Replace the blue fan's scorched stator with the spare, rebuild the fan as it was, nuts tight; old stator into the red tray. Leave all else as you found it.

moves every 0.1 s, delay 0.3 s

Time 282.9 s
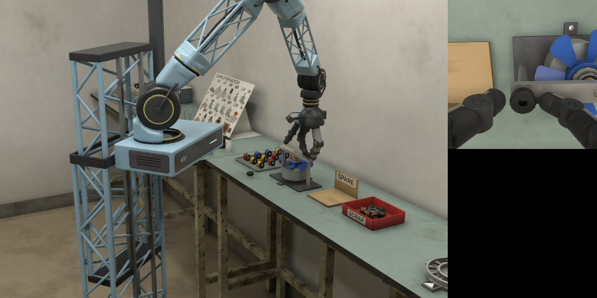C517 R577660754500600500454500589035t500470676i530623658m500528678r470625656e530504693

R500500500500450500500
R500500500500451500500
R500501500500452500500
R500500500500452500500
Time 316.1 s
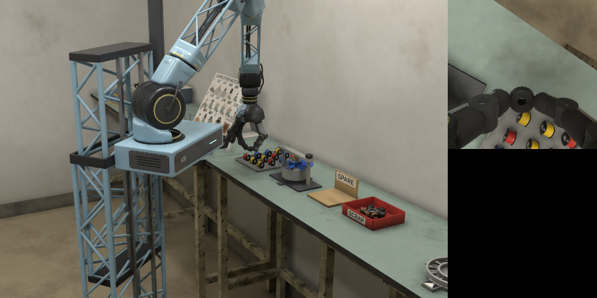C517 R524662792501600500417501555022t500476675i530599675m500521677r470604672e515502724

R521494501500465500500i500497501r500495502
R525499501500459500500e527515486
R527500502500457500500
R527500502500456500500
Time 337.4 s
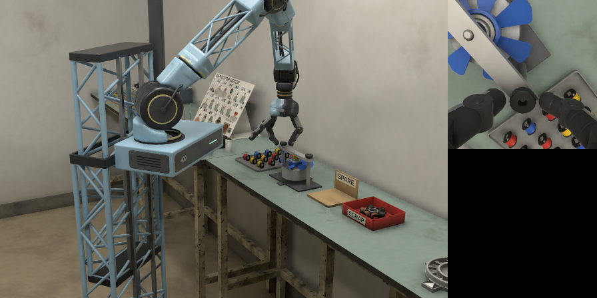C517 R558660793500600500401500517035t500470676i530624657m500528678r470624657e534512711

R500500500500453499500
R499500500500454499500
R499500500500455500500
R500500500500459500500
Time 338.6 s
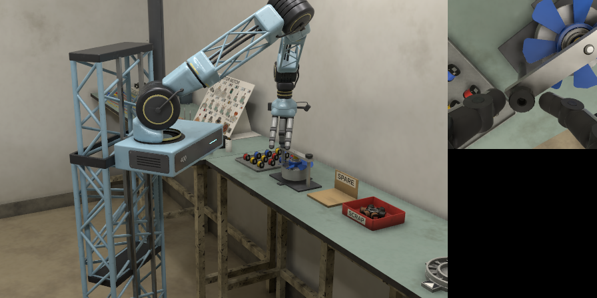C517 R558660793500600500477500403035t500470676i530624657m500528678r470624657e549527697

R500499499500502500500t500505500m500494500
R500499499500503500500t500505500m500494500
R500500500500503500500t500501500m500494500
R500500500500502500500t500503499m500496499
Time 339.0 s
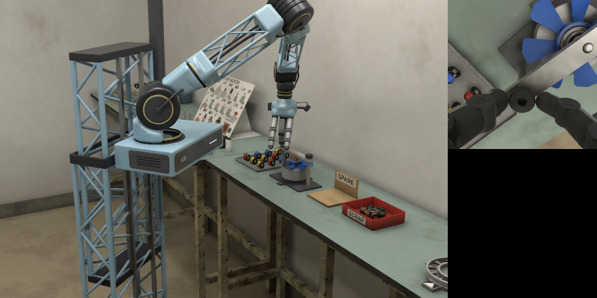C517 R558660793500600500474500403027t500474676i530624657m500524678r470624657e549527697

R500500500500504500500t500507498i500496503m500490496r500496504
R500500500500514500500t500511496i500493506m500483493r500493506
R500500500500525500500t500512495i500493506m500482492r500493506
R500499500500536500500t500513496i500492506m500481493r500492506
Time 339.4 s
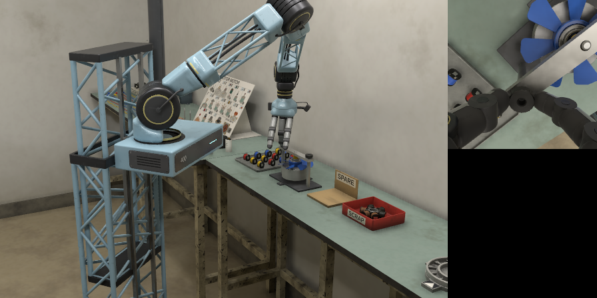C517 R558660793500600500470500404024t500475676i530624657m500522679r470624657e549526698

R500499500500544500500i500492506r500492506
R500499500500547500500i500492506r500492506
R500499500500547500500i500492505r500492505
R500499499500548500500i500492505r500492505
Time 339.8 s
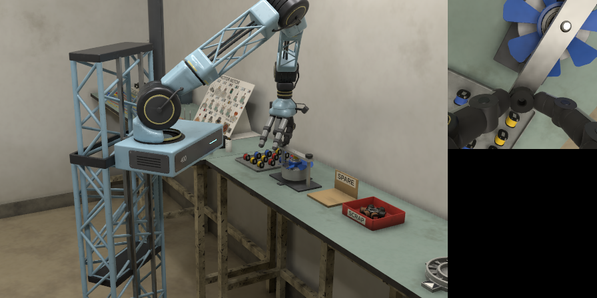C517 R558660793500600500434500425022t500476676i530615664m500521678r470616664e546523701

R500500499500549500500i500492505r500492505
R500500500500549500500i500492504r500492505
R500499500500549500500r500493504
R500499499500549500500
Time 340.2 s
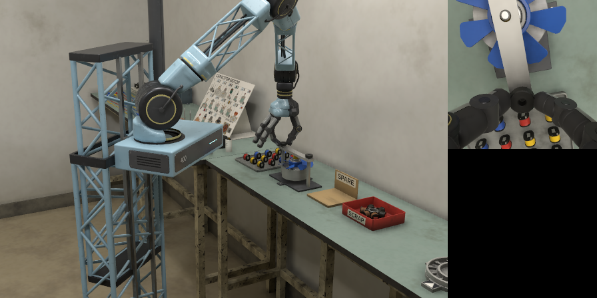C517 R558660793500600500401500486022t500476676i530606671m500521678r470606670e539516707

R500500499500549500500i500495502
R500500500500550500500
R500500500500551500500t500511496r500498501
R500499500500552500500
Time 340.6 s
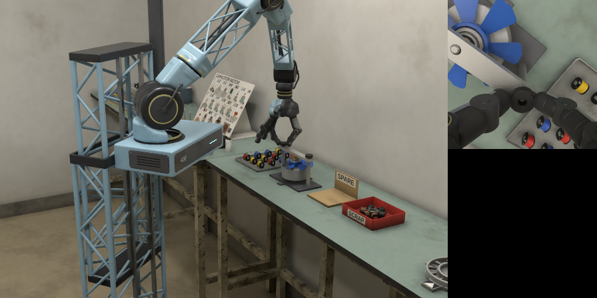C517 R558660793500600500417500556022t500477676i530599674m500521678r470599675e531511714

R500499499500552500500
R500500500500551500500
R500500500500551500500
R500500500500551500500
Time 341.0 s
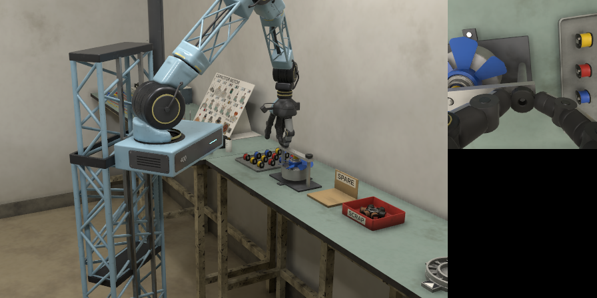C517 R558660793500600500479500598022t500476676i530595676m500521678r470597676e523507721

R500500500500551500500
R500500500500552500500
R500500500500553500500
R500500500500553500500
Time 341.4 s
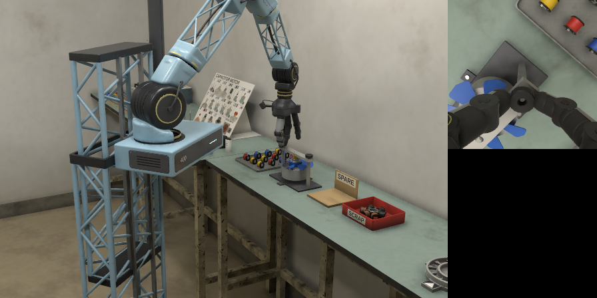C517 R558661793500600500552500586022t500476676i530595676m500521678r470597676e516505729

R500500500500553500500
R500500500500554500500
R500500500500554500500
R500500500500553500500
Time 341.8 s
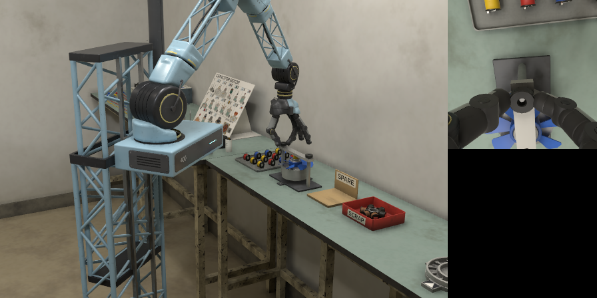C517 R558661794500600500597500524022t500476676i530595676m500521678r470597676e508504736

R500500500500553500500
R500500500500553500500
R500500500500552500500
R500500500500551500500
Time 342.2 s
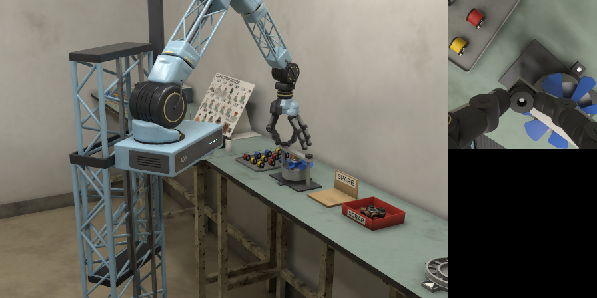C517 R558661794500600500585500447022t500476676i530595676m500521678r470597676e500504743

R500500500500551500500
R500500500500551500500
R500500500500551500500
R501500500500551500500
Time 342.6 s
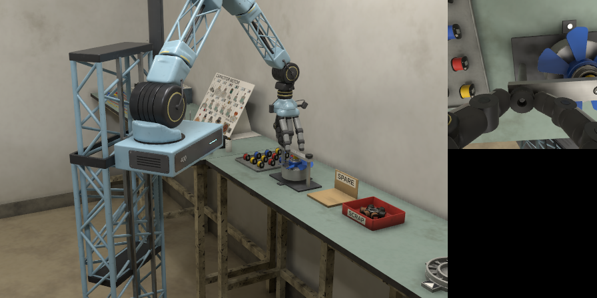C517 R558661793500600500524500403022t500476676i530595676m500521678r470597676e493506751

R501500500500550500500e479511521
R500500500500548500500
R500500500500541500500
R501500500500531500500
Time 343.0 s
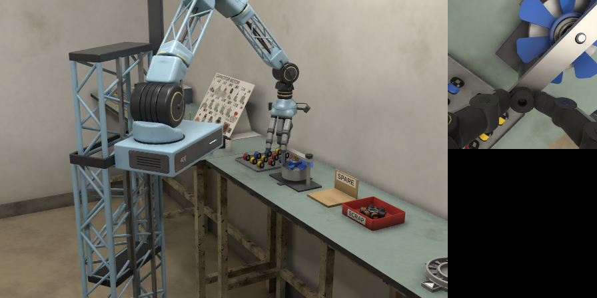C517 R558661793500600500451500413022t500476676i530595676m500521678r470597676e485508758

R501500500499517500500
hold
hold
R500500500500500500500
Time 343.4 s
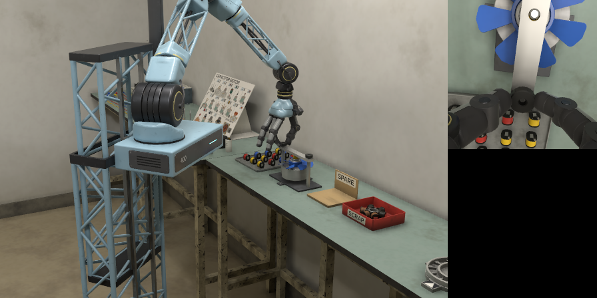C517 R558661794500600500413500451022t500476676i530595676m500521679r470597676e478512765

hold
hold
hold
hold
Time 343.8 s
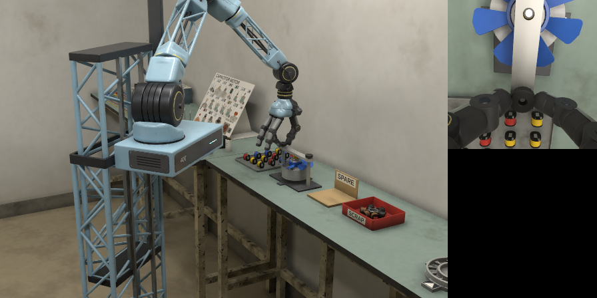C517 R558661794499600500411499454022t500477676i530595676m500521679r470597676e477513766

R500500500500500500500
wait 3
R500500500500497500500t500507498m500487496
R501500500500495499500t500502499m500497499
Rt500499500m500501500
R500500499500495500500
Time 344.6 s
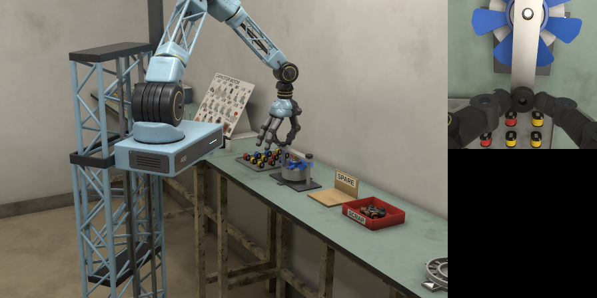C517 R558661794499600500411499455022t500477676i530595676m500521679r470597676e477513766

R500501499500485500500t500498500
R500501499500473500500m500500499
R500500499500461500500t500495500m500503499
R500499500500453500500t500493500i500512494m500506499r500511494
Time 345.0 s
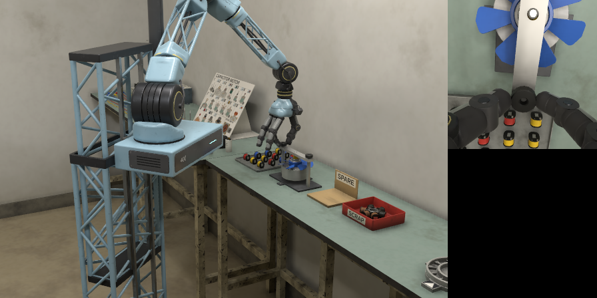C517 R558660794500600500414500450025t500476676i530595676m500524679r470597676e478513766

R500499500500450500500t500495500i500520489r500516490
R500499500500450500500t500498500i500520488m500503500r500516490
R500499500500449500500i500516489m500500501r500515490
R499500499500449500500i500511491m500499500r500513490
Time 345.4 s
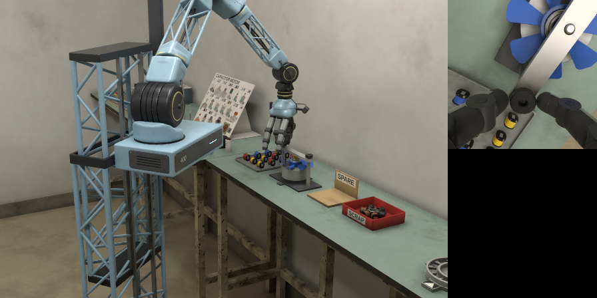C517 R558661794500600500451500413031t500472676i530597675m500526678r470599675e483509760

R499500499500449500500i500508493r500510492
R499499500500448501500i500505496
R500499500500448501500
R500500500500448500500i500501499
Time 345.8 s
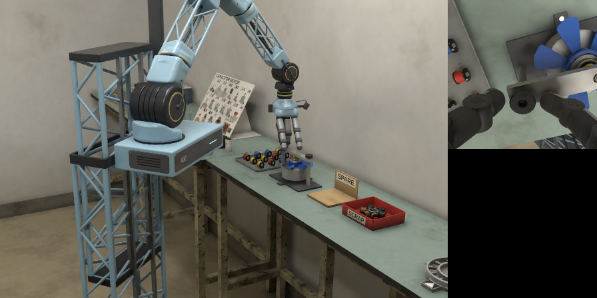C517 R558661794500600500524500403036t500469676i530619662m500529678r470619662e491506752

R500500500500447500500
R499499500500447500500
R500499499500447500500i500504496
R499499499500447500500i500505496e516499484
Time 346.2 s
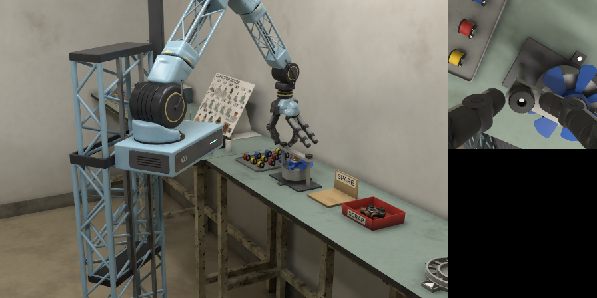C517 R558661794500600500585500447036t500469676i530625657m500528678r470625657e499504745

R500500499500447500500
R500500499500448500500
R500500499500448500500i500501499
R500499500500447500500
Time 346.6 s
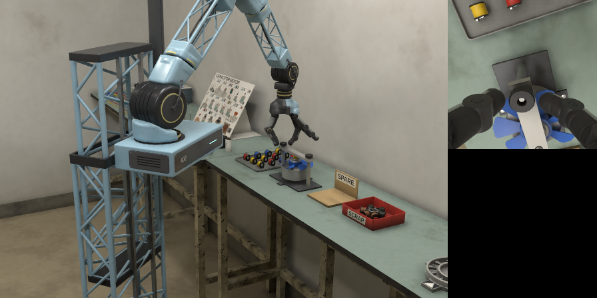C517 R558660794501600500597500524036t500469676i530622660m500528678r470625657e506504737

R500499500500447500500
R500500499499448500500
R500500499499449500500
R500500500500450500500
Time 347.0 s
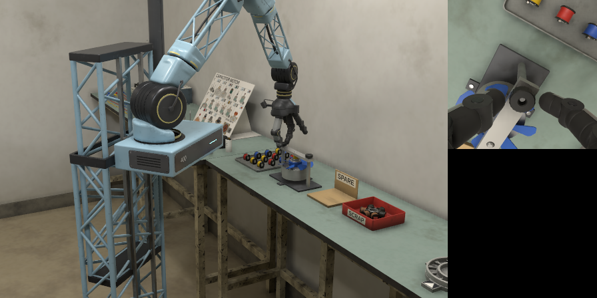C517 R558660794501600500552500586036t500469676i530625657m500528678r470625657e514504730

R500500499500450501500
R500500499500450500500
R500500500500449500500
R499500500500450500500
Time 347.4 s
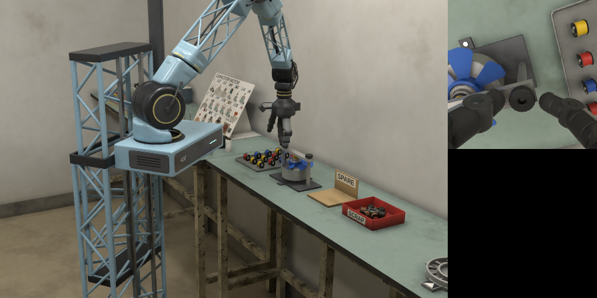C517 R558660793501600500478500597036t500469676i530625657m500528678r470625657e522507722

R501499500500451500500
R500500499500452500500
R500500500500452500500
R500500499500452500500
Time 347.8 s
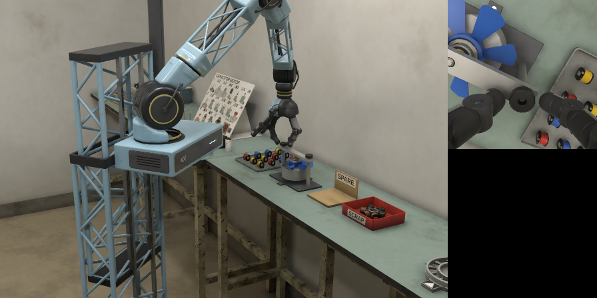C517 R558660793500600500417500556036t500469676i530625657m500528678r470625657e530510714

R500500500500456500500
R500500500500464500500
R500500500500476499500
hold
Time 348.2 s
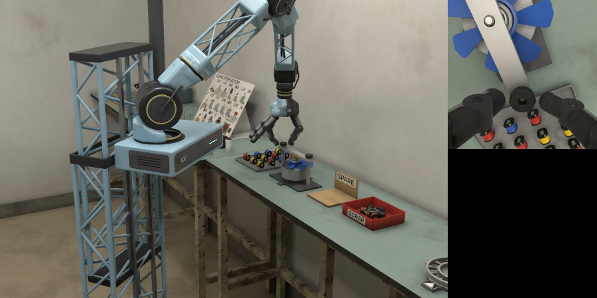C517 R558660793500600500401500487036t500469676i530625657m500528678r470625657e538516707

R499500500500498500500
hold
hold
R500499500500501500500t500504500m500496500
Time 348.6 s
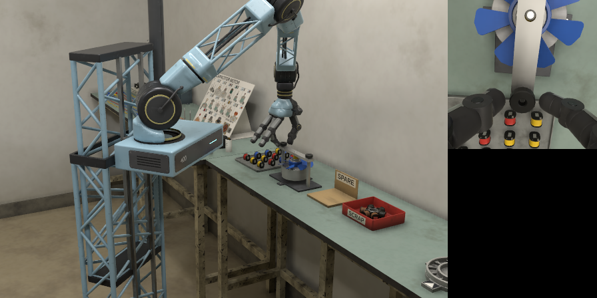C517 R558660793500600500412500452036t500469676i530625657m500528678r470625657e542519704

R499499500500502500500t500505500m500495500
R499500500500502500500t500505500m500495500
R499500500500503500500t500505500m500495500
Rt500505500m500495500
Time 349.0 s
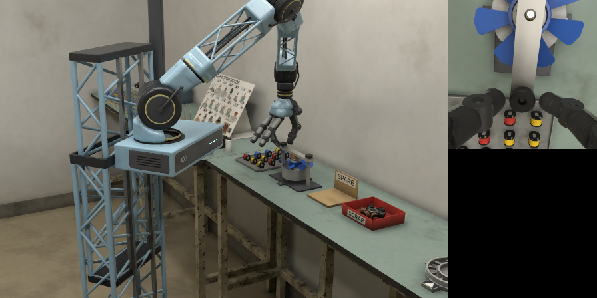C517 R558660793500600500412500452034t500470676i530625657m500528678r470625657e542519704

R500500500500502500500t500501500m500495500
R500500499500502500500t500504499i500499501m500494498
R500500499500503500500t500510496i500495504m500485494r500496503
R500500500500510500500t500515494i500493506m500477490r500492507
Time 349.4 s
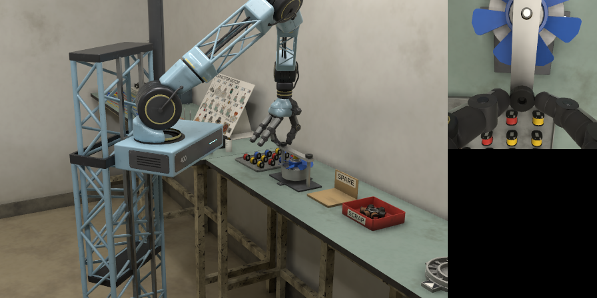C517 R558660793500600500411500455024t500475676i530625657m500523678r470625657e542519704

R500500500500521500500t500516494i500493506
R500499500500533500500i500492506m500477490r500492506
R500499500500542500500i500492506r500492506
R500500500500547500500i500492506m500477491r500492506
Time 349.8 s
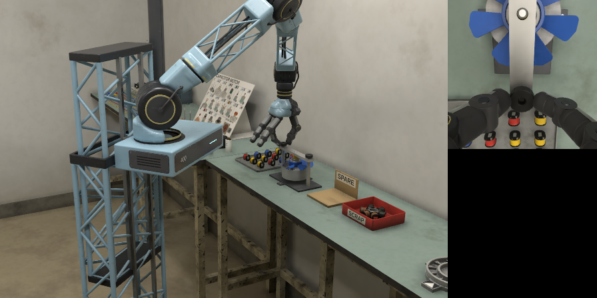C517 R558660793500600500408500462022t500476676i530621660m500521678r470621660e541518705

R500500500500549500500i500492505r500492505
R500499500501550500500i500492505
R500499499501550500500
R500500499500550500500i500494504r500495503
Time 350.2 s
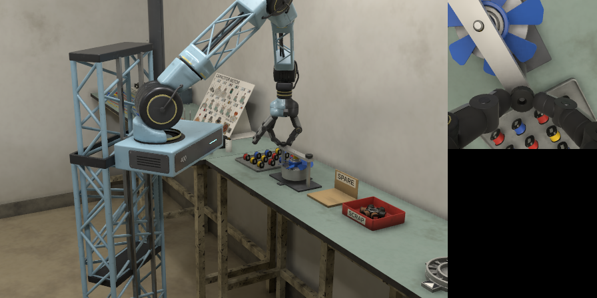C517 R558660793500600500402500519021t500477675i530612667m500521678r470612667e535513711

R500500500500550501500i500494503r500494503
R500499500500550501500
R500500500500550500500i500499500
R500500500500551500500i500498501r500496502e478493520
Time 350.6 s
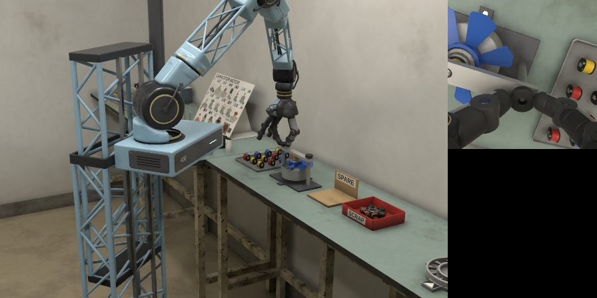C517 R558661793500600500440500580021t500477675i530604672m500521678r470605672e527509718

R500499500500552500500i500497501r500496502
R500500500500553500500
R500500500500553500500
R500500500500552500500i500498501r500498500
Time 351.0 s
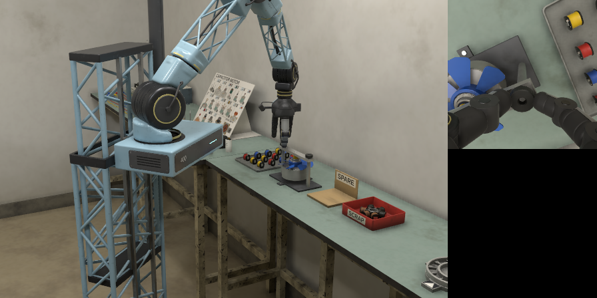C517 R558660793500600500511500599021t500477675i530600674m500521678r470599675e519506725

R500500500500552500500
R500500500500552500500
R500500500500552499500
R500500500500548499500
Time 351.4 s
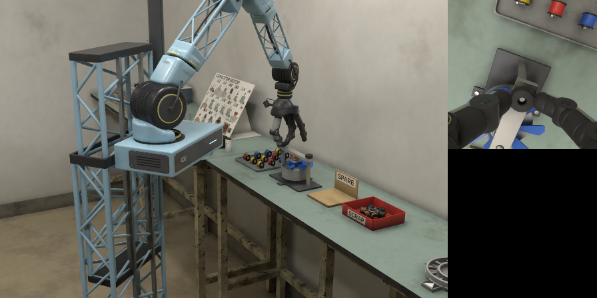C517 R558661793500600500578501563021t500477675i530596676m500521678r470595676e511504733

R500500500500539500500
R500500500500531500500
R500500500500527500500
R500500500500526500500
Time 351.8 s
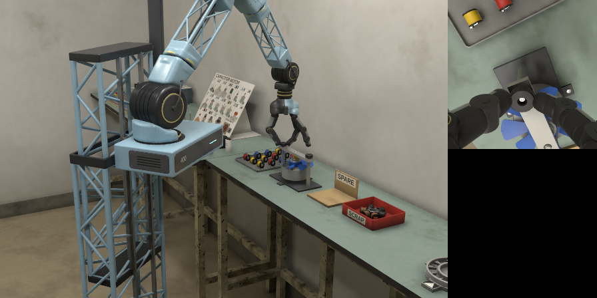C517 R558661794500600500600500492021t500477675i530595676m500521678r470594676e503504740

R500500500500526500500
R500500500500526499500
R500500500500526499500
R500500500500526500500
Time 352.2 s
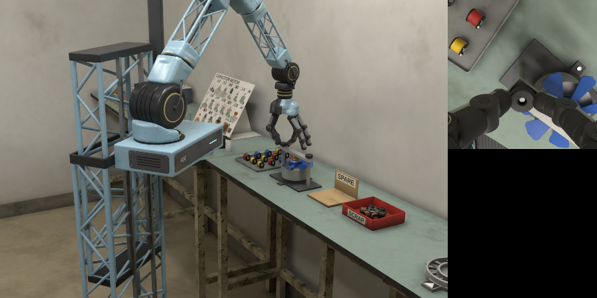C517 R558661794499600500587500451021t500477675i530595676m500521678r470594676e500504744

R500500500500526500500
R500500500500526500500
R500500500500525500500
R501500500500525500500
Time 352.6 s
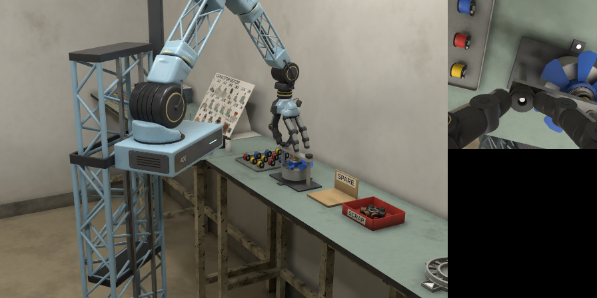C517 R558661794500600500562500421021t500477675i530595676m500521678r470594676e496505748

R500500500500526500500
R500500500500526500500
R501500500500526500500
R500500500500526500500
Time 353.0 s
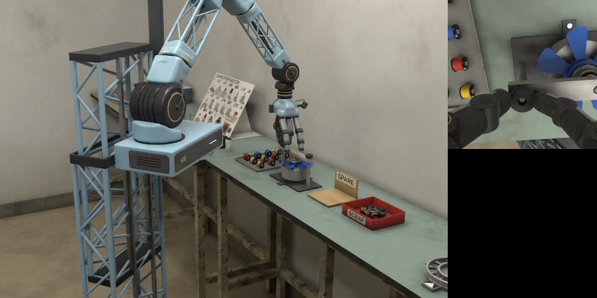C517 R558661794500600500528500404021t500477675i530595676m500521678r470594676e492506752

R500500500500527500500
R500500500500496500500
hold
hold
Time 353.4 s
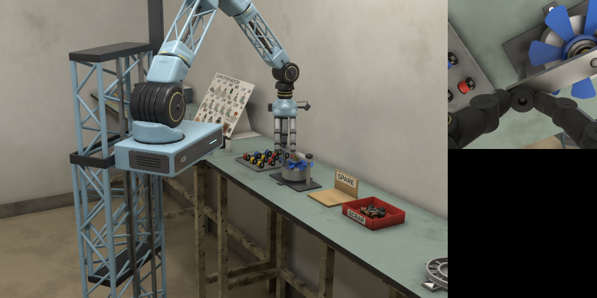C517 R558660794500600500490500401021t500477675i530595676m500521678r470594676e488507755

Rm500476489
hold
R500500500500500500500
hold
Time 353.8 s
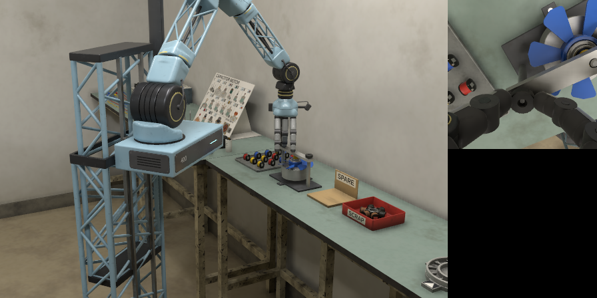C517 R558660794500600500493500400021t500477675i530595676m500521678r470594676e489507755

hold
hold
R500500500500500500500
hold
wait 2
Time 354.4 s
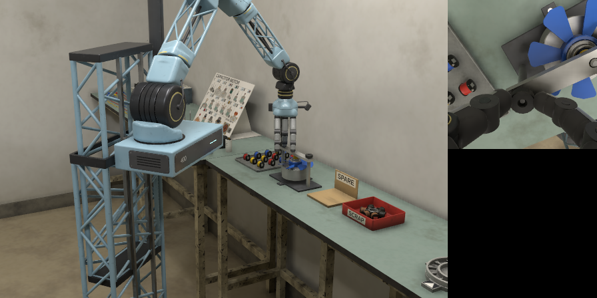C517 R558660794500600501492500400021t500477675i530595676m500521678r470594676e489507755

Rt500513495m500477490
Rt500506498m500489496
Rt500499500m500499500
Rm500501500
Rt500499500
Rt500499500
Rt500498500i500502499m500501500r500502499
Rt500494500i500505497m500505499r500506498
Rt500489500i500517491m500510499r500515492
Rt500488500i500517490m500512499r500517491
Rt500488500i500516490m500511500r500516490
Rt500488500i500514490m500511500r500515490
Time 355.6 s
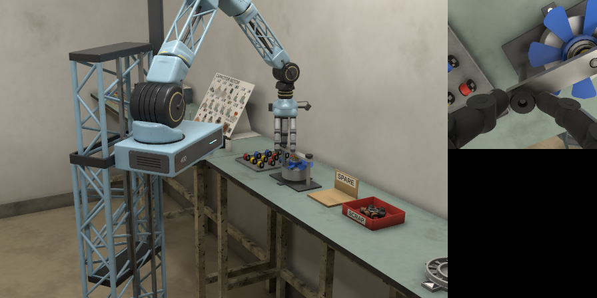C517 R558660794500600500492500400030t500472675i530598675m500526678r470598675e489507755

Rt500488500i500512491m500511500r500512491
Rt500487500m500512500r500508493
Rt500487500m500512500r500504496
Rt500487500i500502498m500512500r500502498
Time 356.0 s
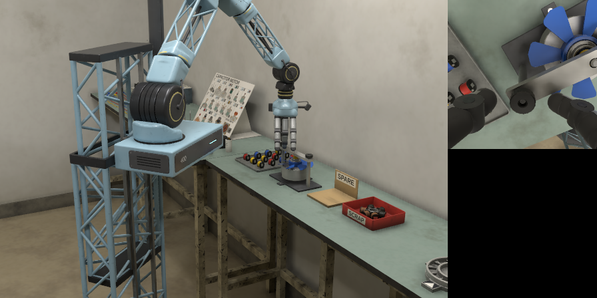C517 R558660794500600500492500400057t500459676i530619662m500539678r470618662e489507755

Rt500489500m500510500r500503497
Rr500503497
Ri500502498r500505496
hold
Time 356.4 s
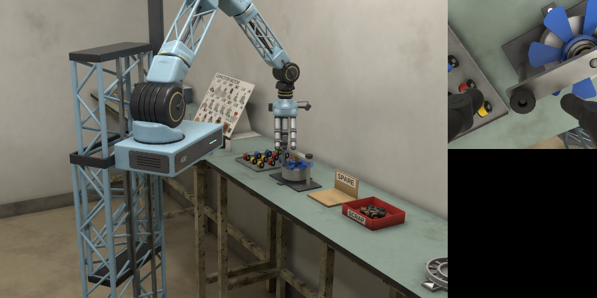C517 R558660794500600500492500400085t500445676i530624658m500553678r470621661e489507755

Rr500505496
R499493500500499500500i500503497r500504496
R498483500r500502498
R498475499499495500500
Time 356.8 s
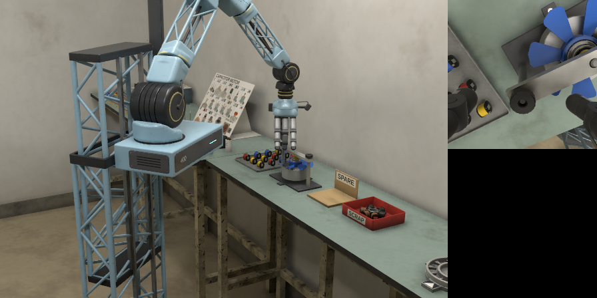C517 R558660794500600500492500400095t500440676i530623659m500558678r470622659e489507755

R497473499499489500500
R497475501500478500500
R496480500500467500500
R496482500500458500500
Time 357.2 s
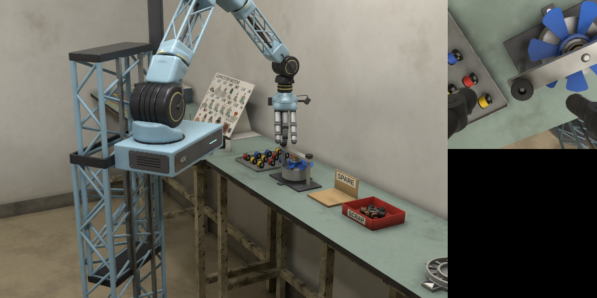C517 R558653794500600500498500400095t500439676i530622659m500558678r470625657e486504752

R495482501499452500500
R494481501500450500500
R493481501500450500500
R494482500500450500500
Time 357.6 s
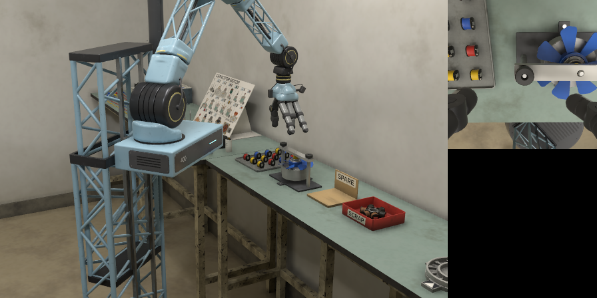C517 R556644794500600500548500412095t500439676i530622659m500558678r470625657e486498744

R494481501500451500500
R494482501499452500500
R495482501499453500500e502493484
R495484501500457501500e502494486
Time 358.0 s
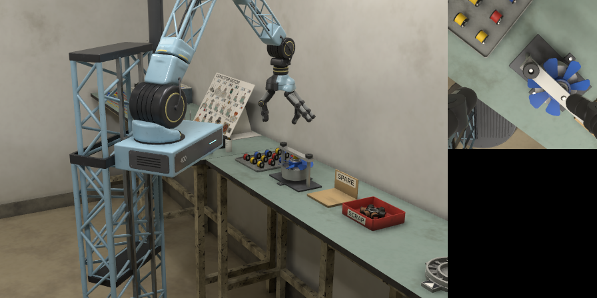C517 R554636794501600500595499468095t500439676i530622659m500558678r470625657e489493734

R496487501500468501500
R497492500500479500500
R498497500500489500500
hold
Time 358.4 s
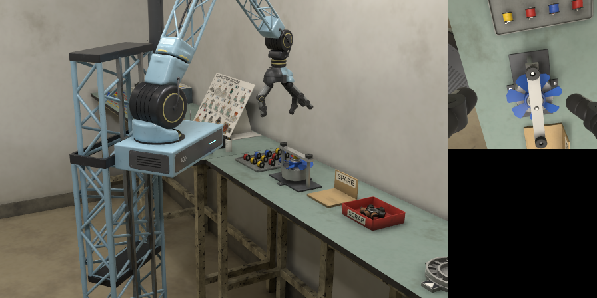C517 R551629795500600500594500533095t500439676i530622659m500558678r470625657e490490727

hold
hold
hold
hold
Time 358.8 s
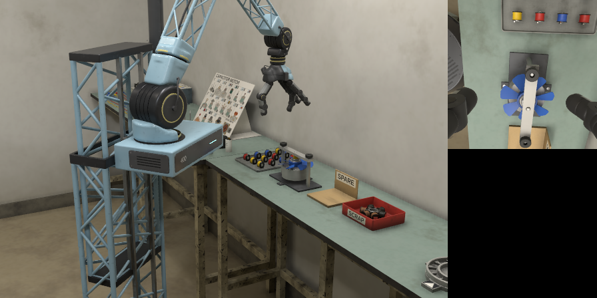C517 R551628795500600500589500546095t500439676i530622659m500558678r470625657e490489725

hold
hold
hold
hold
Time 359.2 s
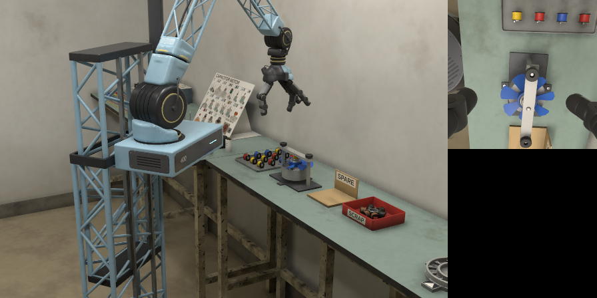C517 R551628795500600500589500546095t500439676i530622659m500558678r470625657e490489725

hold
hold
hold
hold
